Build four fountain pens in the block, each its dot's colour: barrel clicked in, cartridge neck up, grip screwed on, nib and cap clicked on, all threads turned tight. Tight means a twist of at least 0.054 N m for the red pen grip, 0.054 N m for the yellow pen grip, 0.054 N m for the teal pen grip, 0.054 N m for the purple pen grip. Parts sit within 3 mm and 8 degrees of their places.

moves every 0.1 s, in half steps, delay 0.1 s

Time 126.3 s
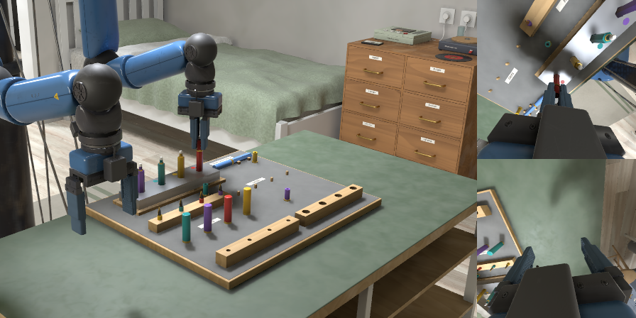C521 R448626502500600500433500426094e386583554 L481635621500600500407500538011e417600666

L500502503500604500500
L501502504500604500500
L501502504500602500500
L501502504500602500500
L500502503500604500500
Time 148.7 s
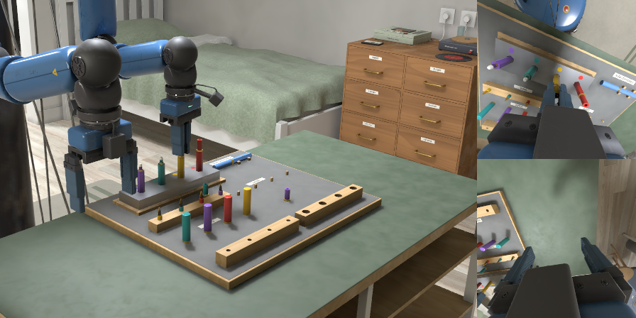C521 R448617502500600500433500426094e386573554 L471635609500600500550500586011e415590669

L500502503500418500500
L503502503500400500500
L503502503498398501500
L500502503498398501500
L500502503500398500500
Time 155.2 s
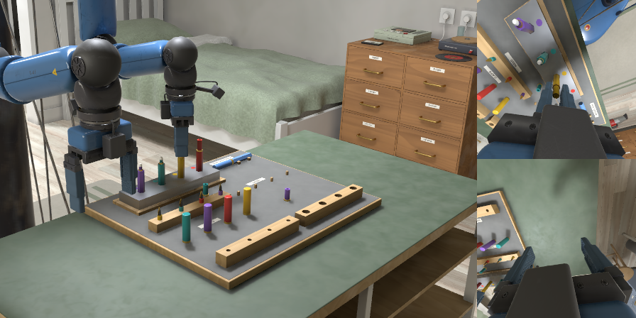C521 R448617502500600500433500426094e386573554 L471636609500600500473500596019e415590669

L501502504500398500500
L501500504500398500500
L500500503498398501500
L500502503498398501500
L501502504500396500500
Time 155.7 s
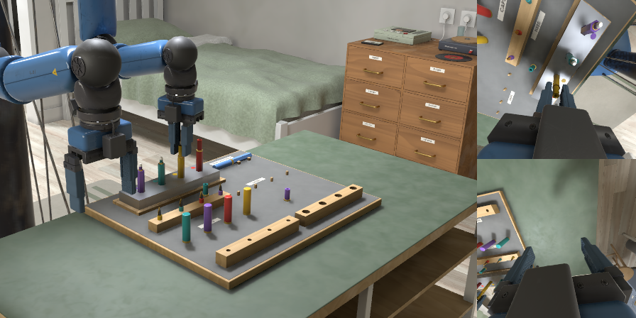C521 R448617502500600500433500426094e386573554 L470635609500600500405500532019e415590669

L501502504500396500500
L500502503500398500500
L500502503500398500500
L501502504498398501500
L501502504498398501500
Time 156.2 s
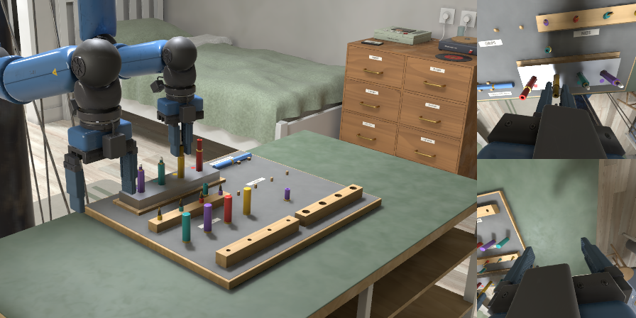C521 R448617502500600500433500426094e386573554 L470635609500600500420500440019e415590669

L503502503501398502500
L501502502501398502500
L500502503500398500500
L501502504500398500500
L501502504500396500500
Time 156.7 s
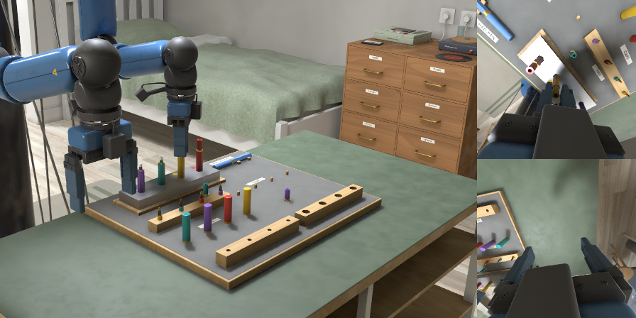C521 R448617502500600500433500426094e386573554 L471636609500600500504500400019e415590668

L500502503500396500500
L500502503500398500500
L501502504500398500500
L501502504500398500500
L500502503500406500488
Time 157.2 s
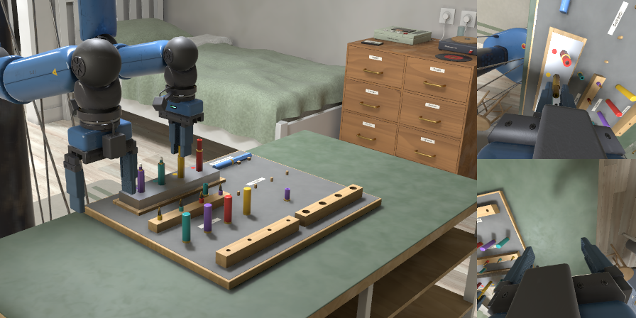C521 R448617502500600500433500426094e386573554 L471636609500600500585501447019e416590668

L500502503499444498500
L501502504499492498500
L501502504500544500500
L501502504500584500500
L501502504500600500500
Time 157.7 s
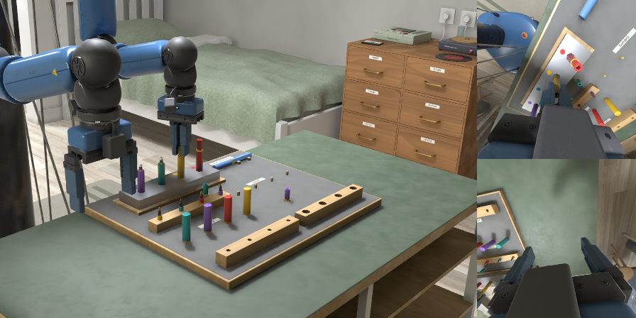C521 R448617502500600500432500426094e386573554 L471636609500600500590500457011e415590669

L501502504500602500500
L501502504500602500504
L501502504500602500500
L503502503500602500500
L503502503500602500500
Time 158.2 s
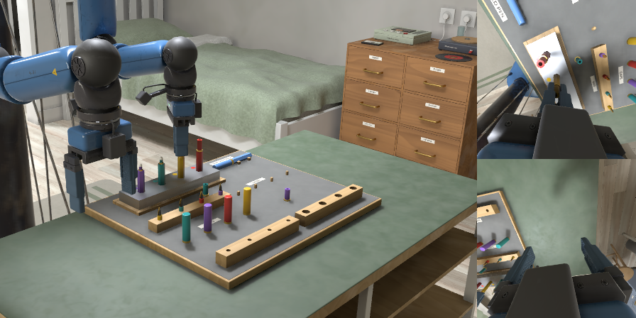C521 R448617502500600500433500426094e386573554 L470636610500600500516500401011e415590669

L503502503500602500500
L503502503500602500500
L500502503499604498500
L500502503499604498500
L500502503500602500500
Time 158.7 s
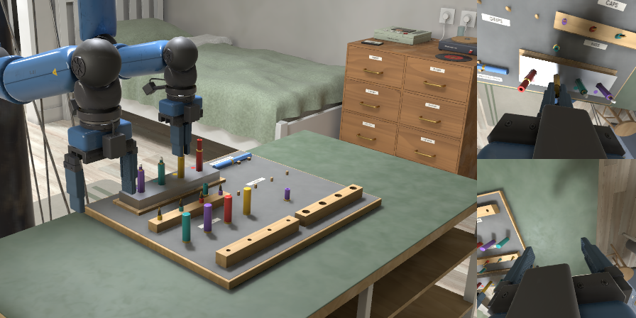C521 R448617502500600500433500426094e386573554 L470636610500600500428500431011e415590669

L501502502500602500500
L501502502500602500500
L500502503499602498500
L501502504497602500500
L501502504498602501500
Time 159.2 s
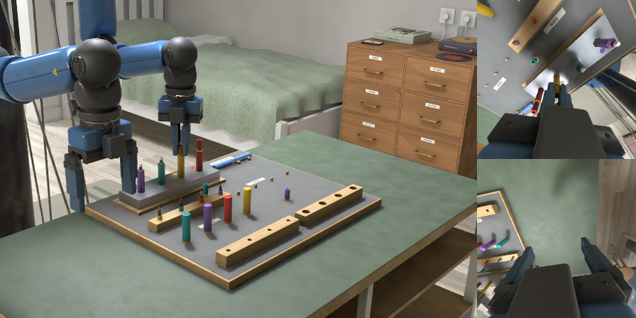C521 R448617502500600500433500426094e386573554 L471636610500600500402500520011e415590669

L500502503500602500500
L500502503500602500500
L500502503500604500500
L500502503500604500500
L500502503498602501500
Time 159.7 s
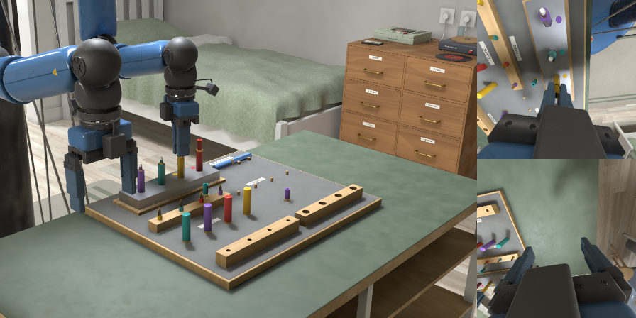C521 R448617502500600500433500426094e386573554 L471636609500600500461500592011e415590668

L501502504498602501500
L501502504499602498500
L501502504499594498500
L500502503500560500500
hold
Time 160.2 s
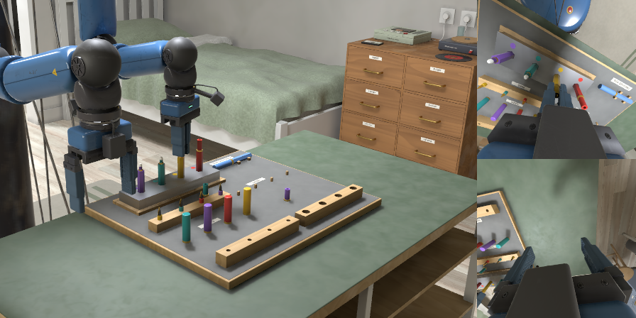C521 R448617502500600500432500426094e386573554 L471636609500600500548500588011e415590669

hold
hold
L501502504498500501515
hold
hold
L500502503500500500500
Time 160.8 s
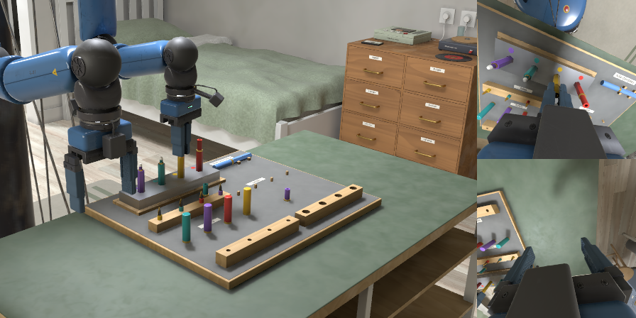C521 R448617502500600500433500426094e386573554 L471636609500600500552500586011e415590669

hold
hold
hold
hold
L501502504500498500493
L501502504500490500500
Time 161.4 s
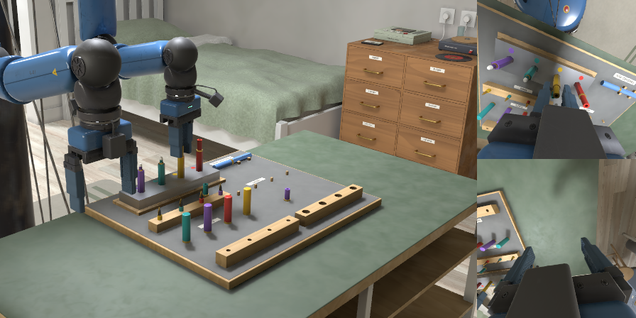C521 R448617502500600500433500426094e386573554 L471636609500600500552500586026e415590669

L501502504500460500500
L500502503500426500500
L500502503500412500500
L501502504500410500500
L501500504500408500500
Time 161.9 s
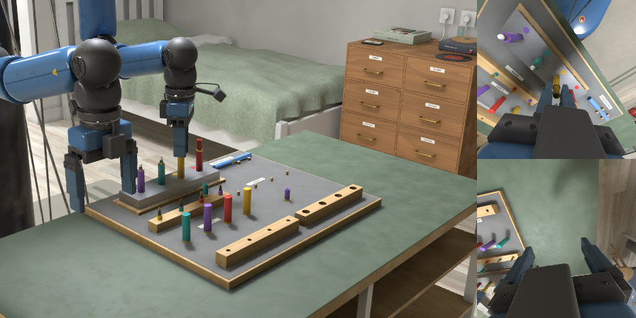C521 R448617502500600500433500426094e386573554 L470636609500600500499500600019e415590669

L501500502500408500500
L501502502500408500500
L501502504500408500500
L501502504500410500500
L501502504500410500500
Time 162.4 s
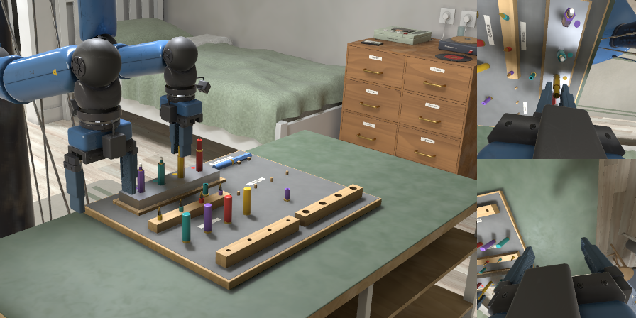C521 R448617502500600500433500426094e386573554 L471636609500600500423500563019e415590668

L500502503500408500500
L500502503498414501481
L500502503498452501500
L501502504500496500500
L501502504500548500500
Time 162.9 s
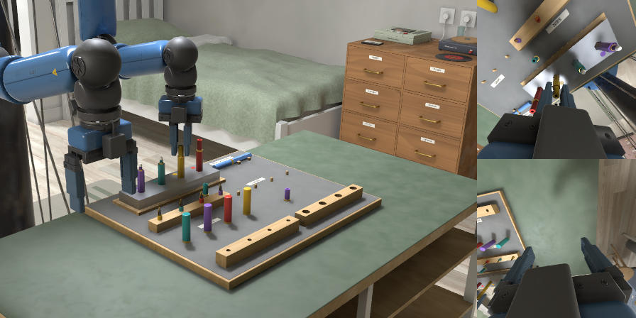C521 R448617502500600500433500426094e386573554 L471636609500600500400500505019e415590669

L501502504500588500500
L500502503500606500500
L500502503500610500500
L500502503500610500500
L501502504499610498500
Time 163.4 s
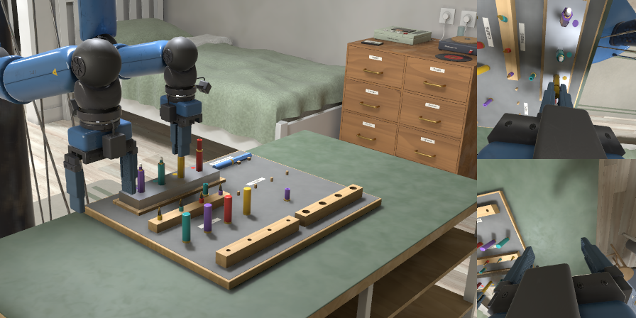C521 R448617502500600500433500426094e386573554 L471636609500600500438500578011e415590668

L501502504498610501500
L501502504498610501500
L501502504500610500500
L500502503499602498500
L500502503499564498500
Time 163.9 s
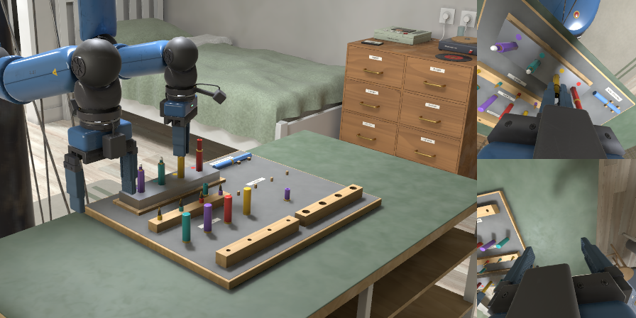C521 R448617502500600500433500426094e386573554 L471636610500600500534500594012e415590668

L500502503500524500500
hold
hold
L501502502500500500515
hold
hold
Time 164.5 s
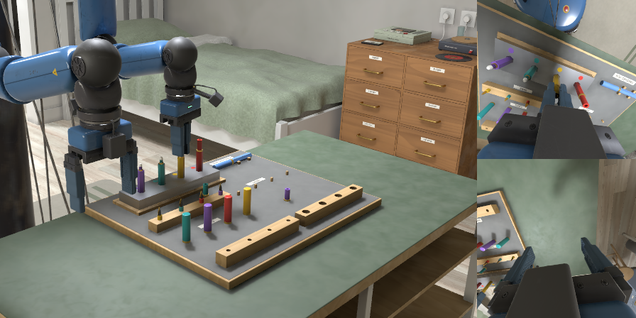C521 R448617502500600500433500426094e386573554 L470636610500600500551500586011e415590669

hold
hold
L501502504
hold
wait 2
L501490504498488501500
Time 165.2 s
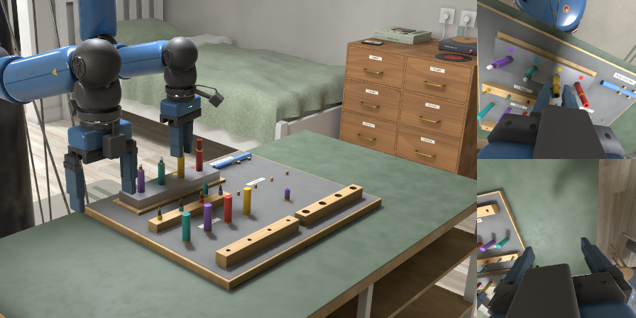C521 R448617502500600500432500426094e386573554 L471636609500600500551500586026e415590668

L503476503498472501500
L504466502500442500500
L507460499500412500500
L516464494500398500500
L525474490500392500500
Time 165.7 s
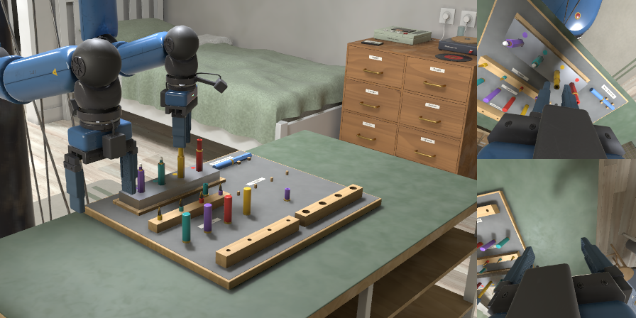C521 R448617502500600500433500426094e386573554 L471628609500600499512501599026e417590667

L530496486501390502500
L533520483501392502500
L531536487500392500500
L527542488500390500500
L522544492500392500500
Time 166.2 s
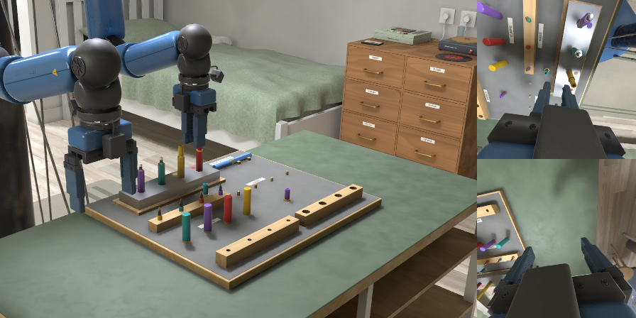C521 R448617502500600500433500426094e386573554 L479629605500600500421500562026e423590661

L519544492500392500500
L518546493500392500500
L516546494499392498500
L512544495499400498500
L509540498500414500500
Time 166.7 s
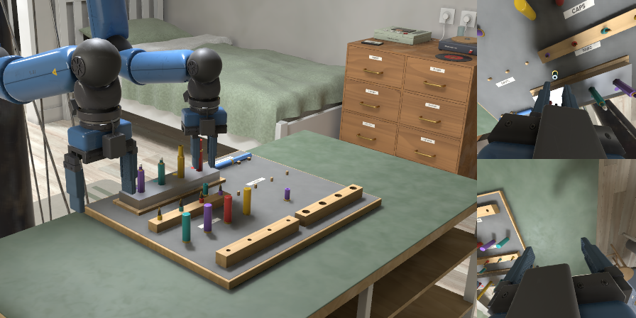C521 R448617502500600500433500426094e386573554 L484641602500600500406500465026e426589659

L506532501500444500500
L501526502500470500500
L500516503
hold
hold
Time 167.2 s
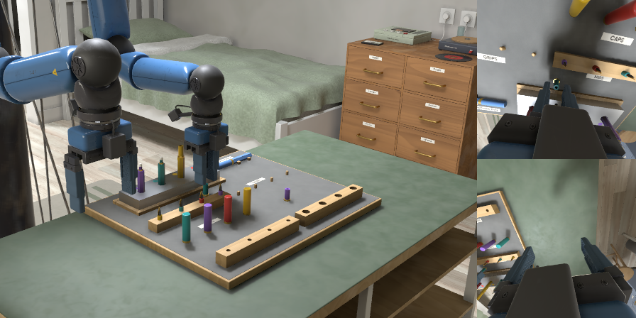C521 R448617502500600500433500426094e386573554 L486649601500600500432500426026e427589658

hold
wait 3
L498518504
L498532504
L498534504
L500526503
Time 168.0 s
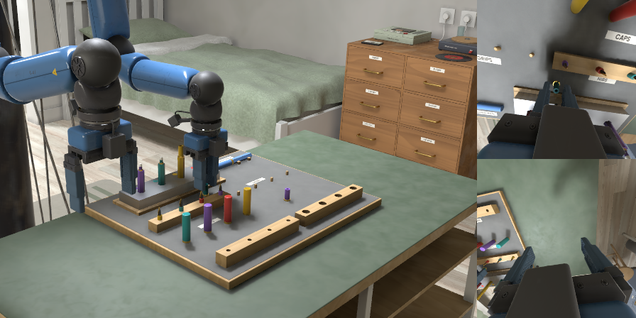C521 R448617502500600500433500426094e386573554 L485653601500600500432500427026e427589658

L500516503
hold
hold
L500500503499498498482
hold
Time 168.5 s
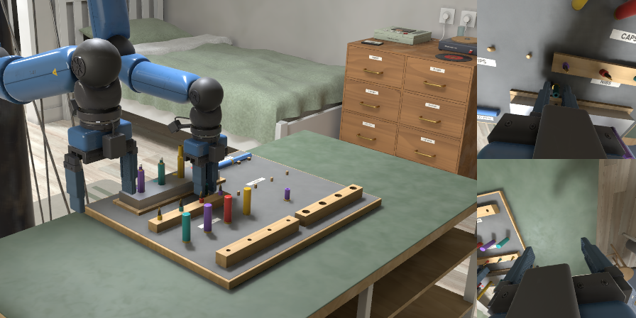C521 R448617502500600500433500426094e386573554 L485656601500600500432500427026e427589658

L501502504498500501500
hold
hold
hold
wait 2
L500490503502496499500
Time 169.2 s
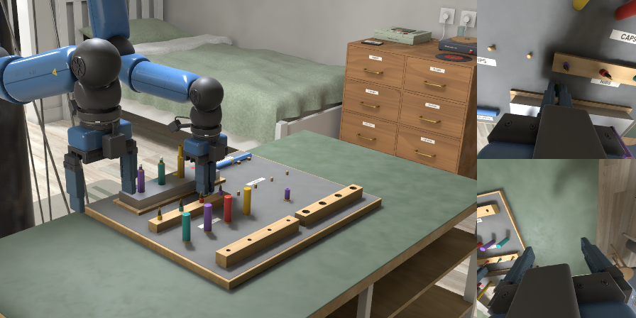C521 R448617502500600500433500426094e386573554 L485655601500600499432499426011e427589658

L497474503502488499500
L490464500500458500500
L483458501498426501500
L477452501498408501500
L472450500500398500500
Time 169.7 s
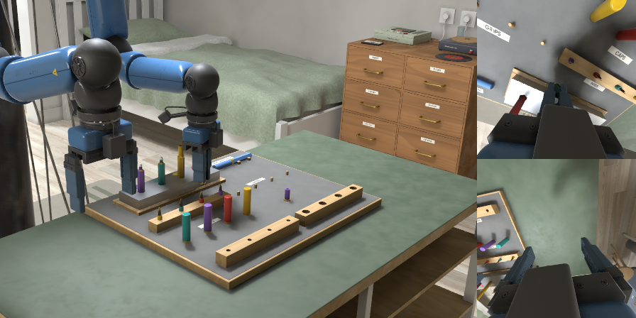C521 R448617502500600500433500426094e386573554 L482645601500600500476500403011e425589659

L466452500500394500500
L463456499500394500500
L460456499500394503500
L459458500500394503500
L457462499500394500500
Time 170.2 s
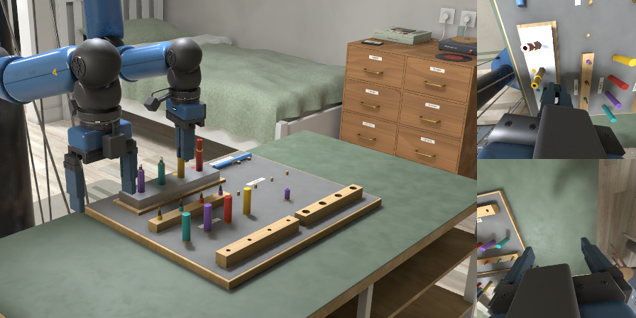C521 R448617502500600500433500426094e386573554 L473633600500600500561500421011e422590662

L456468497500394500500
L455480498498402501500
L459494500498418501500
L474510500500446500500
L490518500500472500500
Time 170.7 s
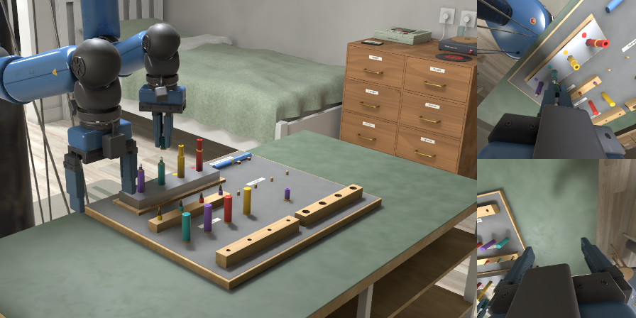C521 R448617502500600500433500426094e386573554 L461627598500600500600500495011e418590665

L498514504
L501508504
hold
hold
hold
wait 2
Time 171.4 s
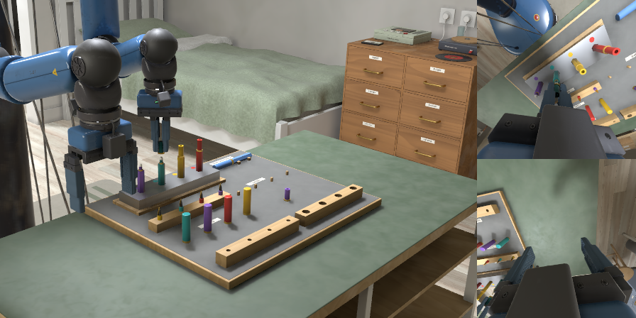C521 R448617502500600500433500426094e386573554 L460629598500600500600500502011e418590666

L501508502
L500514500
L500516500
L500516503
L501518504
L501518504
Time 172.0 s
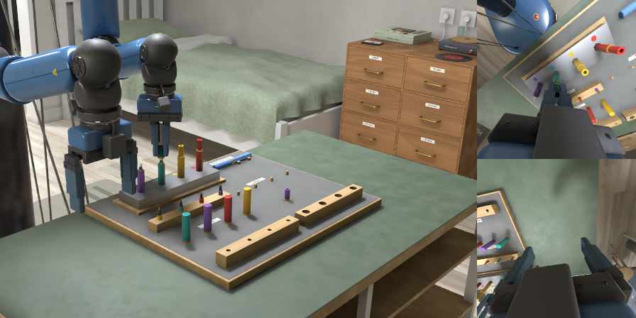C521 R448617502500600500433500426094e386573554 L460633598500600500600500502011e417590667

L499514506
L501510507500506500500
L501506504500542500500
L501504504500582500500
L501504504500600500500
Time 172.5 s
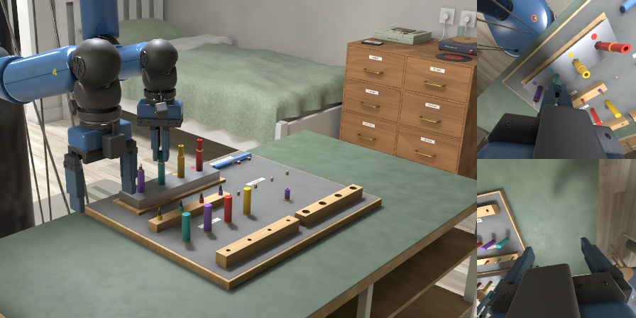C521 R448617502500600500433500426094e386573554 L460635598500600500599500489011e417590667

L501504504500604500500
L501504504500604500500
L503504503500604500500
L503504503500604500500
L503504503500606500500
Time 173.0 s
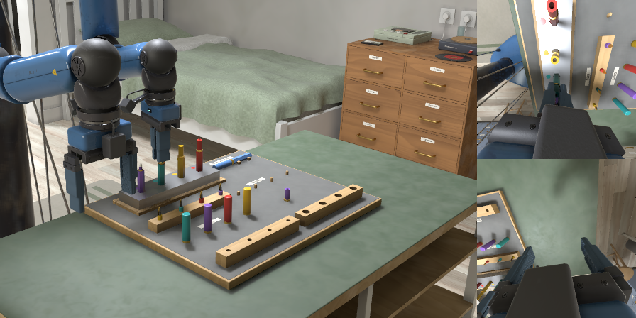C521 R448617502500600500433500426094e386573554 L460635598500600500548500412011e417590667

L503504503500604500500
L503504503500604500500
L503504503500604500500
L501504502500604500500
L501504502500604500500
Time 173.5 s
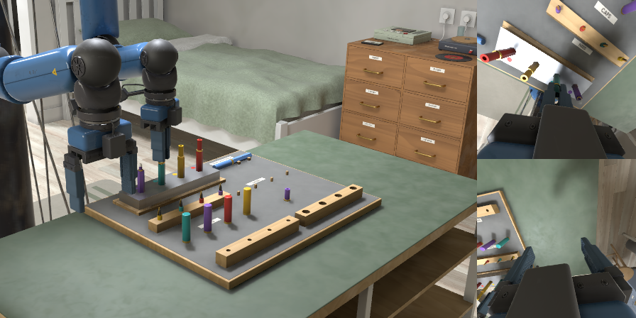C521 R448617503500600500433500426094e386573554 L460635598500600500454500411011e417590667

L501504502499604498500
L501504502497606500500
L501504502498606501500
L500504503500604500500
L500504503500604500500
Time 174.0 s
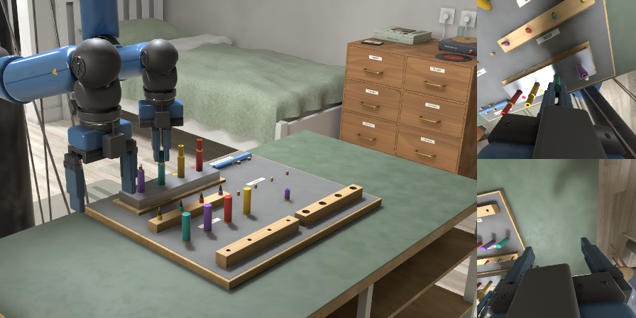C521 R448617503500600500433500426094e386573554 L460635598500600500401500489011e417590667

L500504503500604500500
L500504503500604500500
L500504503498604501500
L500504503498604501500
L500504503500604500500
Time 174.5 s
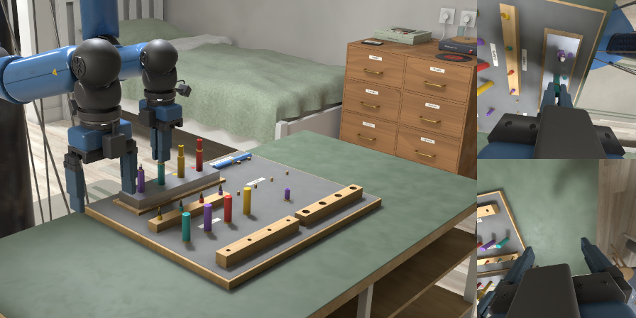C521 R448617502500600500433500426094e386573554 L460635598500600500442500582011e417590667

L500504503500606500500
L501504504498606501500
L501504504498604501500
L500504503499604498500
L500504503499598498500
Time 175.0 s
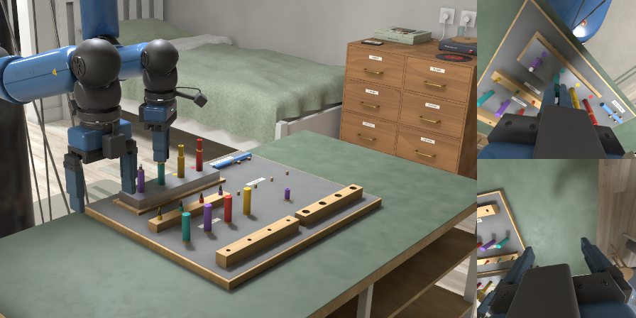C521 R448617502500600500432500426094e386573554 L460635598500600500526500596011e417590667

L501504504498562501500
hold
L500504503500504500500
hold
hold
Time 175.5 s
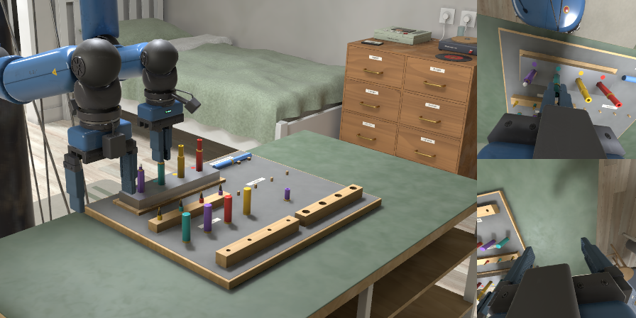C521 R448617502500600500433500426094e386573554 L460635598500600500567500574011e417590667

L501504504500498500510
L501504504500488500508
L501504504500452500500
L500504503500412500500
L500502503500394500500
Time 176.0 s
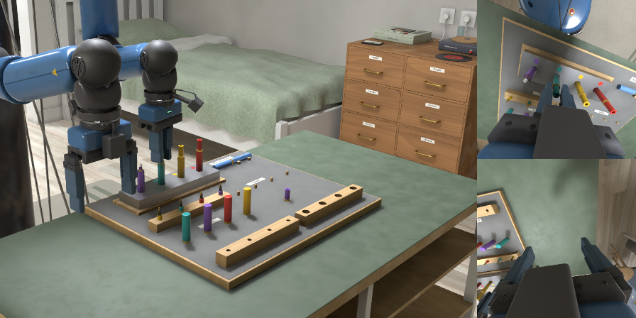C521 R448617502500600500432500426094e386573554 L460635598500600500547500588019e417590667

L501502504500392500500
L501502504500394500500
L500500503499394498500
L501500502499392498500
L501502504498392501500
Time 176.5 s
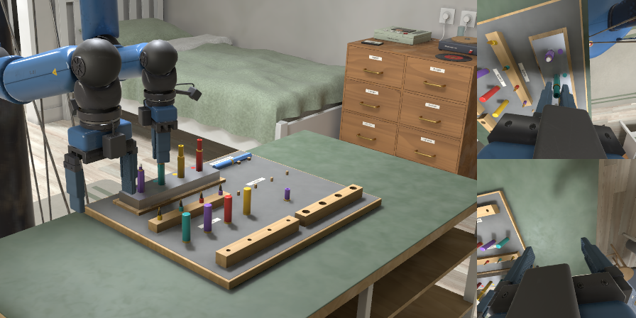C521 R448617502500600500433500426094e386573554 L460635598500600500450500586019e417590667

L501502504498392501500
L500502503500392500500
L500502503500392500500
L501502504500392500500
L501502504500392500500
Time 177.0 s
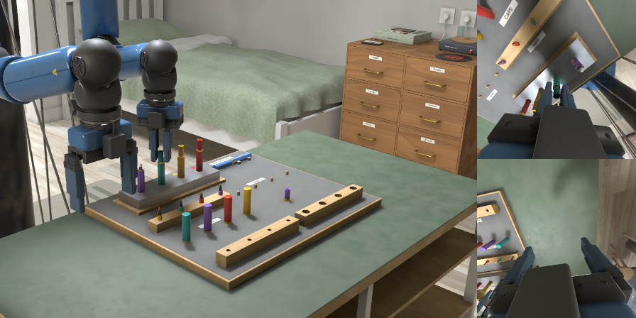C521 R448617502500600500433500426094e386573554 L460635598500600500400500502019e417590667

L500502503500392500500
L500502503498392501500
L501502504498392501500
L501502504500392500500
L500502503500392500500
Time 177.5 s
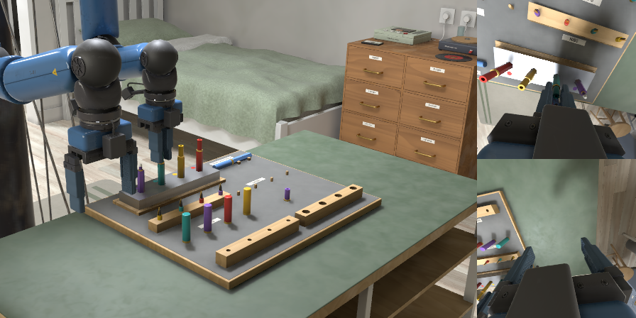C521 R448617502500600500433500426094e386573554 L460635598500600500446500416019e417590667

L501502502500392500500
L501502502500394500500
L501502504500394500500
L501502504498392501500
L501502504498392501500
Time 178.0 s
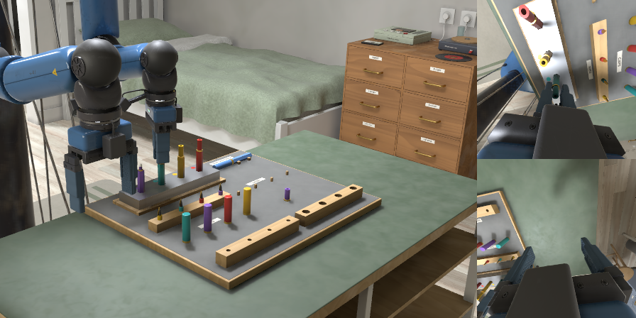C521 R448617502500600500433500426094e386573554 L460635598500600501543501410019e417590667

L500500503500400500489
L500500503500442500500
L500502503499492498500
L501502504499546498500
L501502504500588500500
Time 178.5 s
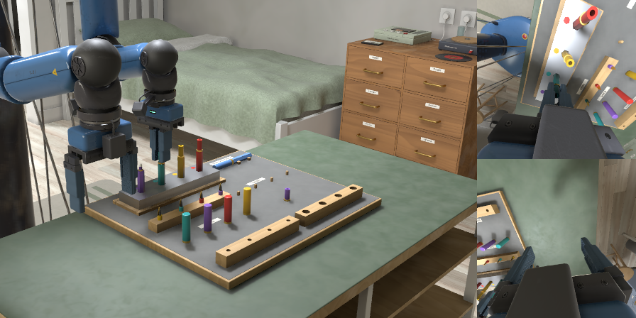C521 R448617502500600500433500426094e386573554 L460635598500600500581500441011e417590667

L501502504500604500500
L503502503500606500500
L503502503500608500500
L503504503500608500500
L503502503499608498500
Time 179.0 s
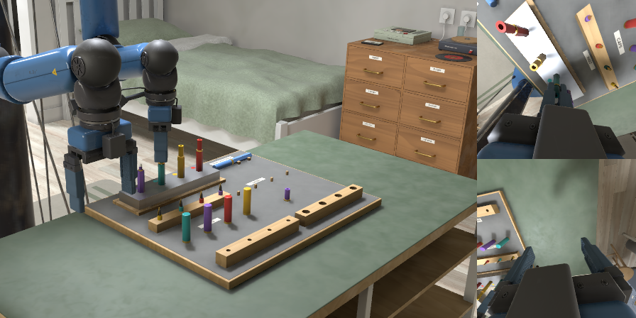C521 R448617502500600500433500426094e386573554 L460635598500600500496500400011e417590667

L501502502499608498500
L500502503500608500500
L500504503500608500500
L500502503500608500500
L500502503500606500500
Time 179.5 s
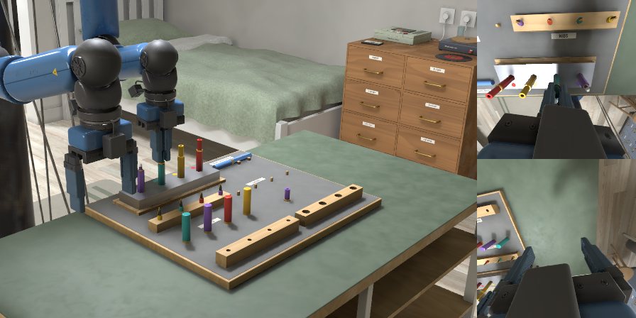C521 R448617503500600500433500426094e386573554 L460635598500600500413500451011e417590667

L500502503500606500500
L500504503500608500500
L500502503498608501500
L501502504498608501500
L501502504500608500500
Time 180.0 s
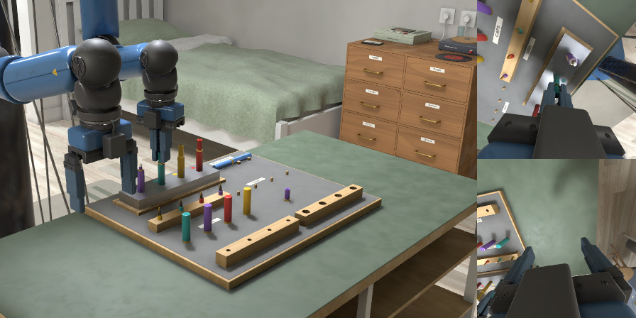C521 R448617502500600500433500426094e386573554 L460635598500600500412500548011e417590667

L500504503500608500500
L500502503500608500500
L500502503500608500500
L500502503498606501500
L501502504498608501500
